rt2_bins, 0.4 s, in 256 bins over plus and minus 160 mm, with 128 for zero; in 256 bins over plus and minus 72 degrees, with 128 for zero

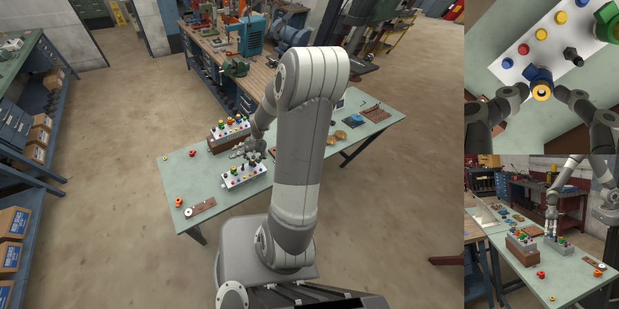R 512 -16 131, 0 0 -100, 34 94 0, 31, tips 0 -28 176, 30 122 159, 0 26 178, -30 124 157. Base. Camera 14 150 867, 59 -6 -81, -9 -100 0

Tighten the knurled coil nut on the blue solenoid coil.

0 128 128 128 128 128 128 217 128 132 128 128 128 129 128 124 128 128 128 128 128 128 128
